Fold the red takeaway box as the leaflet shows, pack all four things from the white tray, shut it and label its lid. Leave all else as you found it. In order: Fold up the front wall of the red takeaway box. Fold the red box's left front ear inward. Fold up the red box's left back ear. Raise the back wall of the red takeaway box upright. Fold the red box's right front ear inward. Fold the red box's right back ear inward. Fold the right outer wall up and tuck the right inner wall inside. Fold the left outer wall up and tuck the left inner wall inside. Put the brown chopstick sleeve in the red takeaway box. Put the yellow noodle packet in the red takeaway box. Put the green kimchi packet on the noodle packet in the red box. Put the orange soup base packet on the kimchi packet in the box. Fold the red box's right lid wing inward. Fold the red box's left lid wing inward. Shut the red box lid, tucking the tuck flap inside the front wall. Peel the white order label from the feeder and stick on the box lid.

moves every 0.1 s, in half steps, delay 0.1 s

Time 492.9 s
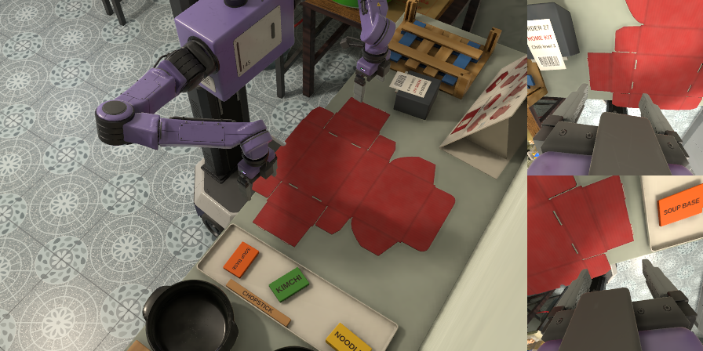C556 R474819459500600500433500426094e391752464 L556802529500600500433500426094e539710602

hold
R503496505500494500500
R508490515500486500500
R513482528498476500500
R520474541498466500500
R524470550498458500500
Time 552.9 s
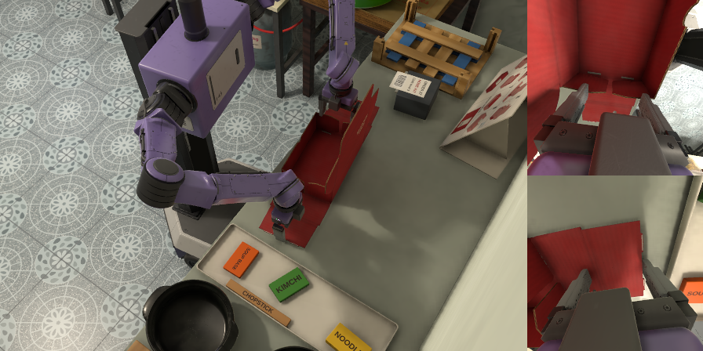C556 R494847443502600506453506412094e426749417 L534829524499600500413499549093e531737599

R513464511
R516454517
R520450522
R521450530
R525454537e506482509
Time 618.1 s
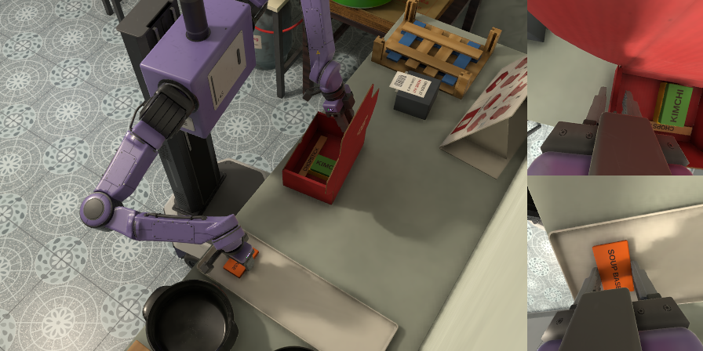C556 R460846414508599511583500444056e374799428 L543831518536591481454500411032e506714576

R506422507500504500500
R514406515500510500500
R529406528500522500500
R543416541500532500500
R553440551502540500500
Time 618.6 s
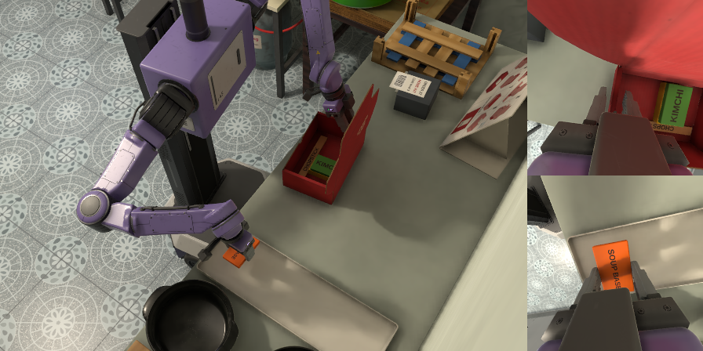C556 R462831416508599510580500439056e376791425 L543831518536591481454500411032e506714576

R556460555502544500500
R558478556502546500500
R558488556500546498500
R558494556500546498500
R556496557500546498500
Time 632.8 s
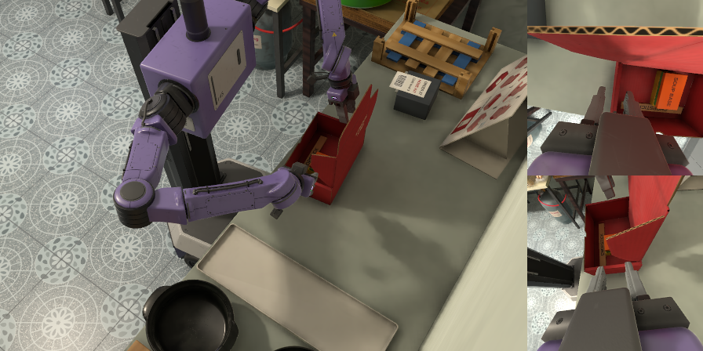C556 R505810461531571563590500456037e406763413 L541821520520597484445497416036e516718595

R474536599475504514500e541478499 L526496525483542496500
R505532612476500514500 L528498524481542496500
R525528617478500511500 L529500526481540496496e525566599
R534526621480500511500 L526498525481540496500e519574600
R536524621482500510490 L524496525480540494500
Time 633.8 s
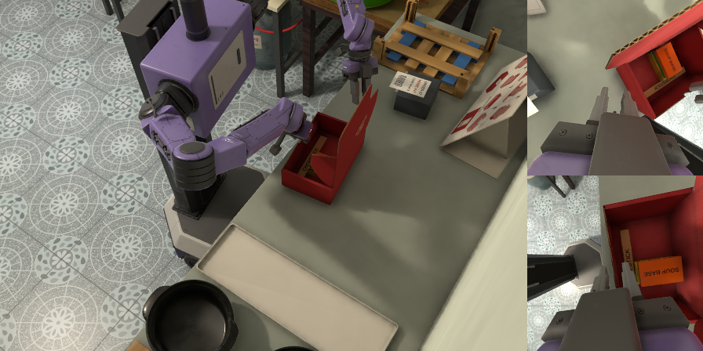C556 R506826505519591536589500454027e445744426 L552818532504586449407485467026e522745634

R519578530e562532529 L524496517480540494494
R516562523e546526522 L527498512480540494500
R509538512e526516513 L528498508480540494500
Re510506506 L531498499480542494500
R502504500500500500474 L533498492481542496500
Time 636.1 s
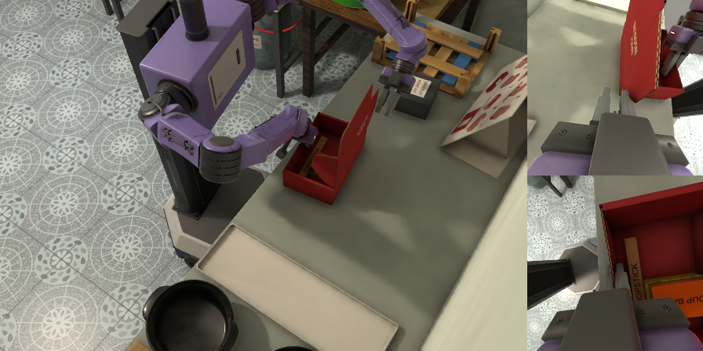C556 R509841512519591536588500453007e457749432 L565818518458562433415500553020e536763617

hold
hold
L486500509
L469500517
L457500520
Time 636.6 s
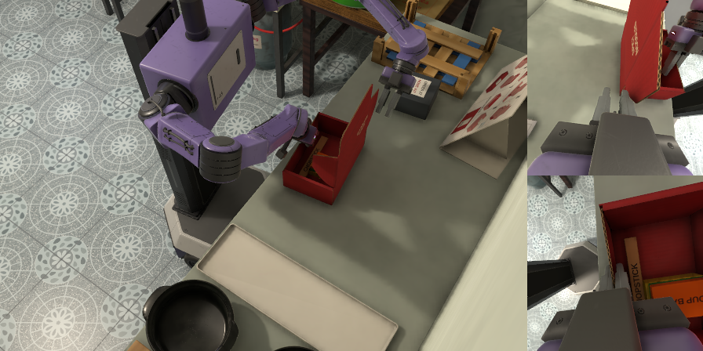C556 R509841512519591536588500453007e457749432 L566818517458562433415500553020e536763617

L459498516
L462490505
L466480494500502502513
L467462481
R502516500500500502500 L469446472500500502508
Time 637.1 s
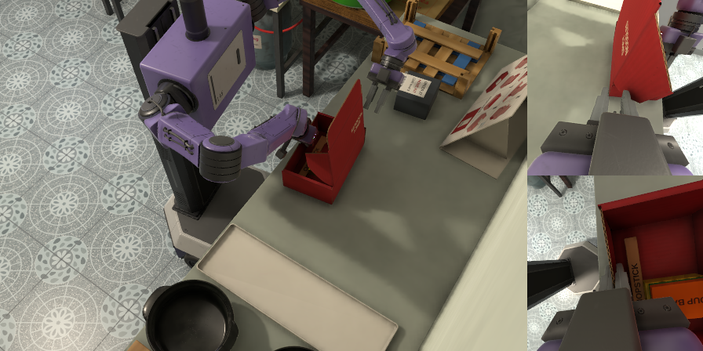C556 R509841512520591536589499454007e457749432 L557816521459562433415501553033e533761624

L471438464500500500500e499480494
L472438457
L474452459
L477468462
L488486468
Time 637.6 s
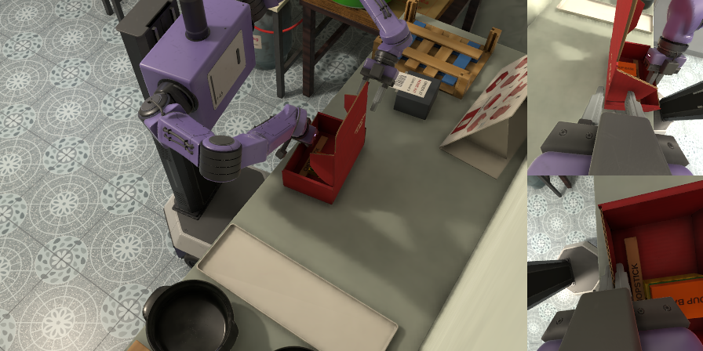C556 R509841512520591536588499453007e457749432 L550804514459562434415501553041e533757622

L501496471499500502489
L511500477
L514502482500500500476
L514502489
L510502491
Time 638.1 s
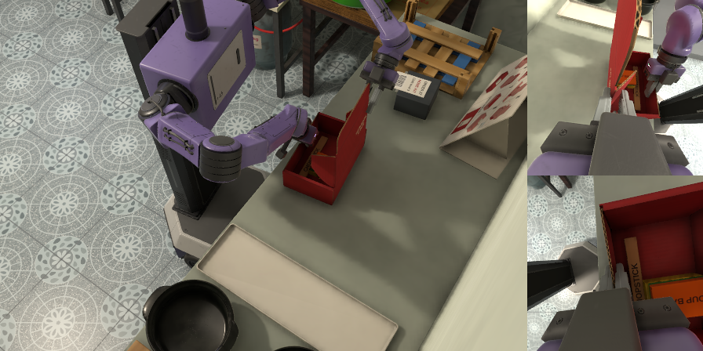C556 R509841512520591536588499453007e457749432 L550802508458562434416500554017e534756618

L507504494
hold
hold
L503504497500500502492
L501504498500500502492
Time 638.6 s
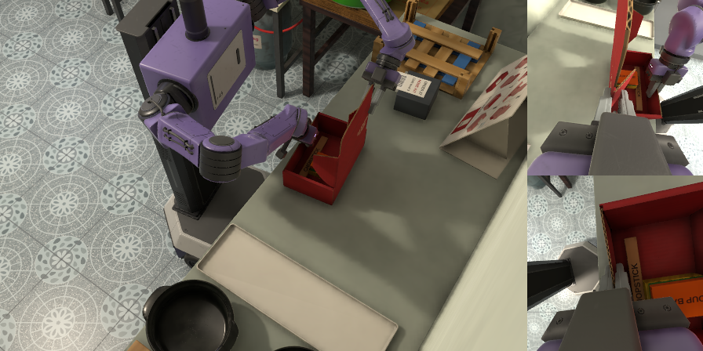C556 R509841512520591536588499453007e457749432 L551802508458562434416501554017e535756617

hold
L501504498500498500495
hold
hold
hold
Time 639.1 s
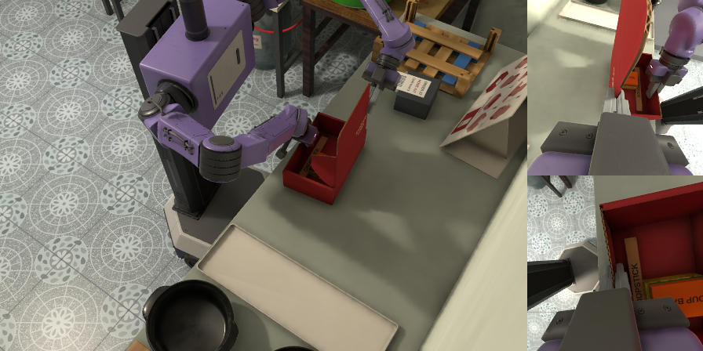C556 R509841512520591536588499453007e457749432 L551802507458562433415500553005e535756617

hold
R500512500500500502523 L503510497502502500500
R500508500 L503516497
R502496500 L504518499
R500484498
R496468491e479490489
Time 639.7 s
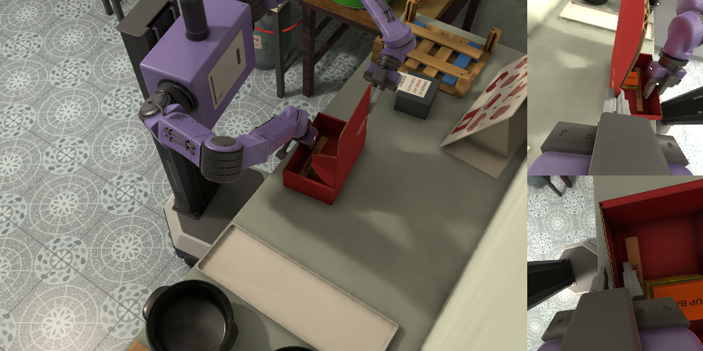C556 R509842512519591536588500453030e458750432 L551802507458561433416500554004e535756616

R494450481e462484478
R491420469e442474472
R491396463500500498490e430466471
R506382466497500497500e436462480
R527378473497500495500e453464492
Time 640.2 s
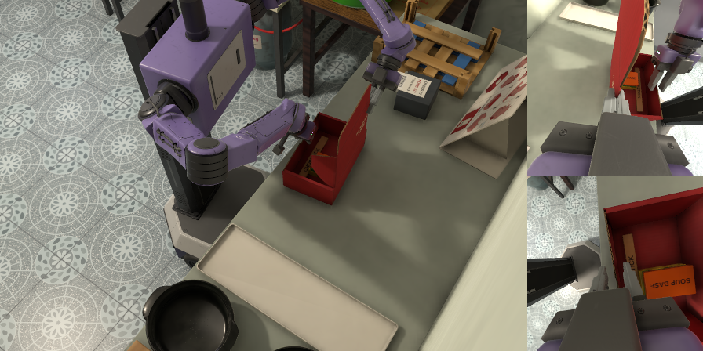C556 R507828507520591536588499453022e449745427 L551802507458561433416500554004e535756617

R547378481497500495500e475466506
R556380485496500493500e489466513
R561380488496500493500e498466519
R563380489496500493500
R563382489496500491500
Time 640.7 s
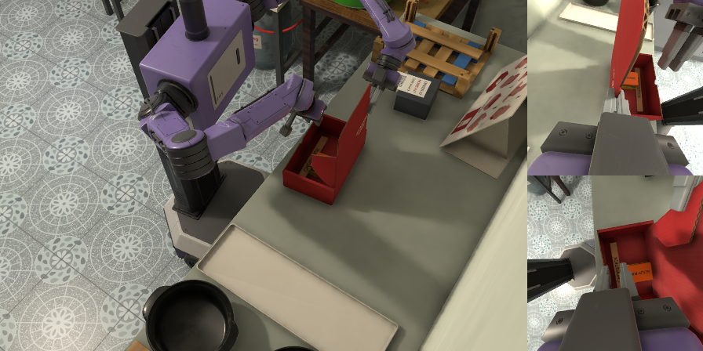C556 R516802503525591533588494453020e443737428 L551802507458561433416501554004e535756617

R563382489498500490500
R563382487498500490500e513472530
R564384485496500491500e518474533
R570396482496500491500e527480535
R578414474496500491500
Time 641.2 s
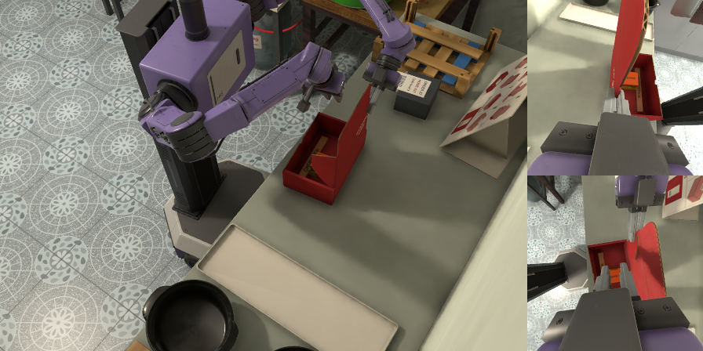C556 R529775501531590531587486453020e445730435 L551802507458560433416501554004e535756617

R592446462496500493500
R602480452496500493500
R591508452
R569526461
R536544479499500496500
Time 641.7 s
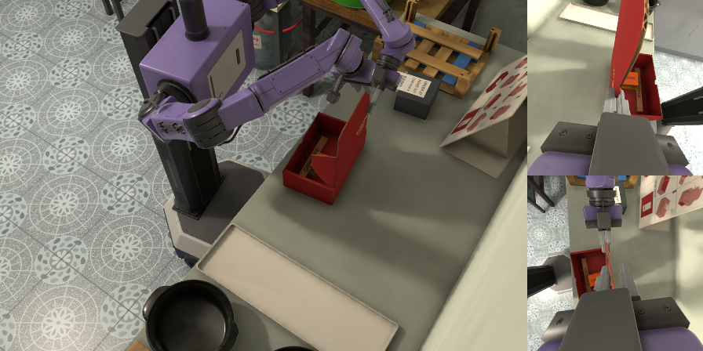C556 R548764494535589529587480454020e454730442 L551802507458561433416501554004e535756617

R513554493e504522483
R502544500e498518482
R498524500
R485508508501502504500
R473502517504502507500
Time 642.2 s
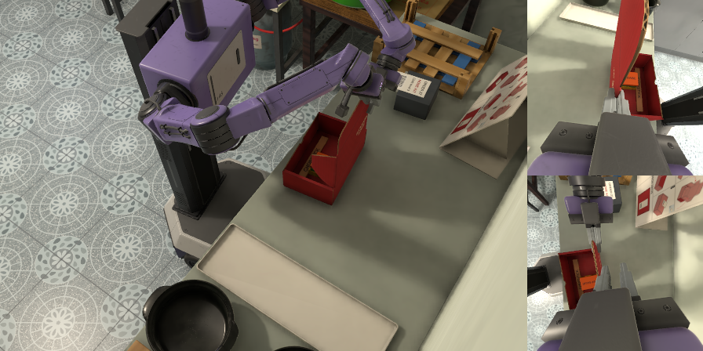C556 R552772491537588528586479454020e456734441 L551802507458560433416501554004e535756617

R462506523507500513500
R462512523510500518500
R466526520514500524500 L502518500
R473538517515500527522
R482554510511498522500
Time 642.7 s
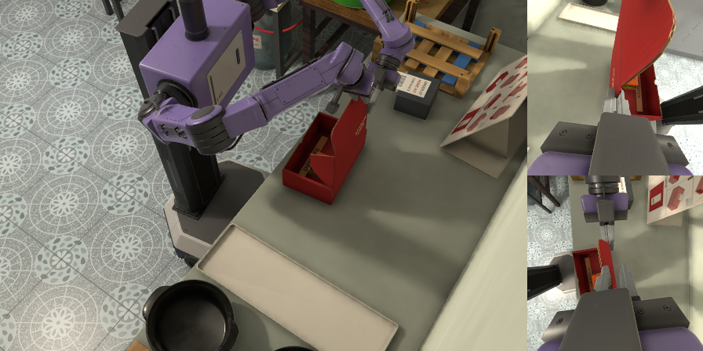C556 R544773495529590533587489453020e454733440 L551802507457561433416501554004e535756617

R489564507507498513522
R497566503e505526485
R500566500e505526485
R503562497e505524486
R505554497e504518491
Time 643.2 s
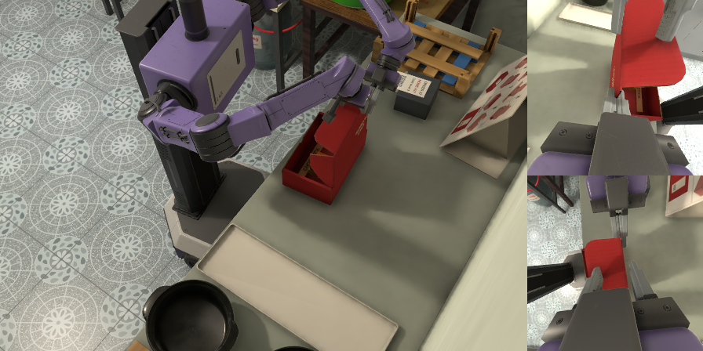C556 R540784497520590538588500453050e456737437 L551802507457561433416501554004e535757616

R507536496e503512495 L502518501504500499500
R507522496
hold
R505508497498500499492
hold
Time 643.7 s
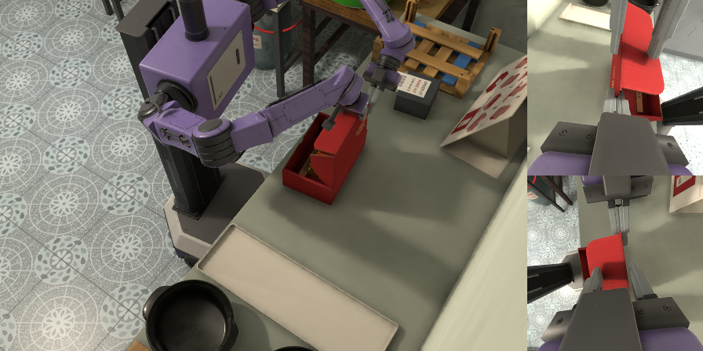C556 R540790497520590538588500453050e456740436 L551802507458560432416501554004e535757617

hold
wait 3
L502510500
L503504497
L500504500
L497504503504502499514
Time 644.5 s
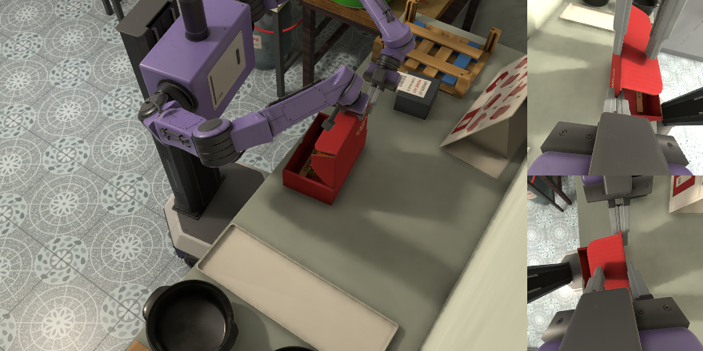C556 R540791497520590538588500453043e456740436 L551802507458560433416501554004e535757617

L492504508
L489502515502500500516
L495500522
L500500527500500500508
L503500520
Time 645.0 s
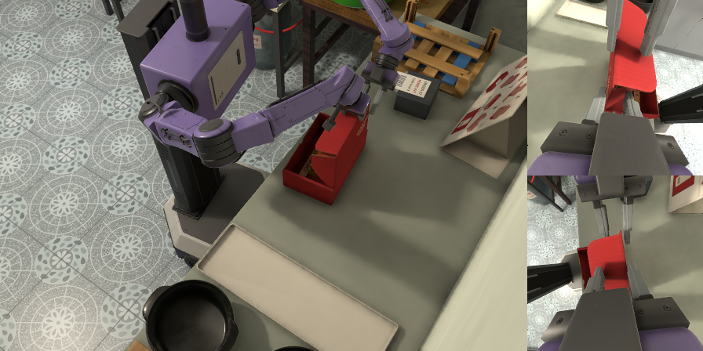C556 R541791497520590538588500453043e456740436 L550803509457562434416500554034e534756619

L506502515500500500513
L517506527
R502506500 L531512544502500500460
R493510504493500497500 L541528544502496500460
R482516510486502495500 L545546526502492500460
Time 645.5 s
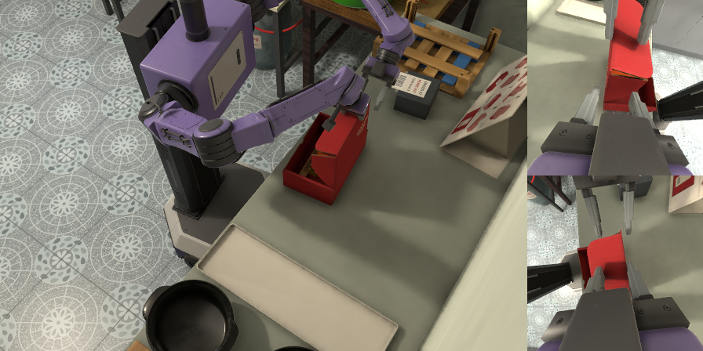C556 R541791497520590538588500453043e456740436 L552803515458562434416500554053e533757623

R467522518477502491500 L554570502503486497478
R458528522471502488497 L558588484503484497500
R453534525464504488500 L549590472503486497500
R453540525462504488500e490450535 L530582460503494497500
R454544523463506490500 L497568443501504498500
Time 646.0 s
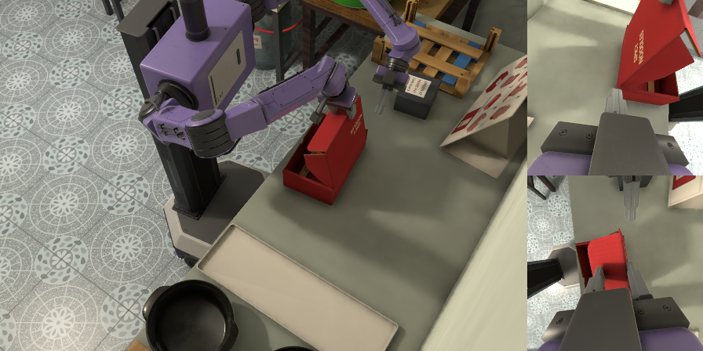C556 R534794501527594522587487453042e453732439 L563818516464564432412500547000e535762619

R456550523463506492500 L471558427501514498500
R459554520463508492500 L455550422500520500500
R465554518466508494497 L452542433500522500500
R476540512476504495500 L454532459500524500500
L458520485500524500500
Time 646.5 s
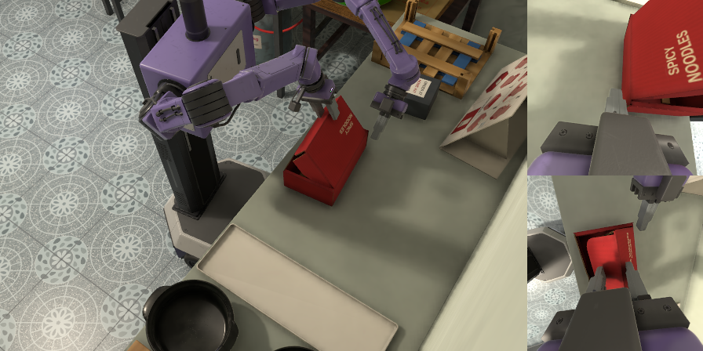C556 R524804506534594495583467454038e453721452 L559831502458564436416500555000e539767604

R496508501496500499500 L473510498500518500500
L486504501
hold
hold
hold
R502516501491504498500
